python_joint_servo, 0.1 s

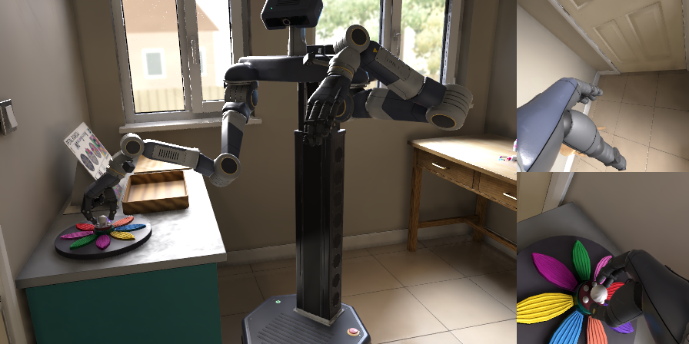R joints -18 48 47 76 -34 -72 -3, 619 -325 70, -1 -1 -100, 88 -47 0, 32, tips 15 23 124, 23 71 125, 6 71 125, -10 40 64, -22 40 57. L joints 79 95 -47 116 91 -97 37, 395 299 343, 0 0 -100, -100 0 0, 96, tips 15 12 123, 21 -106 124, 4 -106 125, -13 -107 122, -28 -104 102. Torso joints 555. Base. Camera 1259 787 547, -75 -59 -28, -61 79 -4
right.servo_j([-0.313, 0.836, 0.826, 1.329, -0.590, -1.261, -0.055])
right.gripper.move(0.032)
right.move_thumb(0.015, 0.023, 0.124)
right.move_index(0.023, 0.071, 0.125)
right.move_middle(0.006, 0.071, 0.125)
right.move_ring(-0.010, 0.040, 0.064)
right.move_little(-0.022, 0.040, 0.057)
left.servo_j([1.387, 1.653, -0.820, 2.023, 1.582, -1.693, 0.646])
left.gripper.move(0.096)
left.move_thumb(0.015, 0.012, 0.123)
left.move_index(0.021, -0.106, 0.124)
left.move_middle(0.004, -0.106, 0.125)
left.move_ring(-0.013, -0.107, 0.122)
left.move_little(-0.028, -0.104, 0.102)
torso.move(0.555)
base.move(0.000, 0.000, 0.000)

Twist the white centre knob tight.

right.servo_j([-0.194, 0.842, 0.832, 1.317, -0.258, -1.352, -0.596])
right.gripper.move(0.033)
right.move_index(0.023, 0.070, 0.125)
right.move_middle(0.006, 0.070, 0.125)
right.move_ring(-0.010, 0.040, 0.065)
right.move_little(-0.022, 0.040, 0.058)
left.servo_j([1.388, 1.651, -0.822, 2.024, 1.580, -1.693, 0.646])
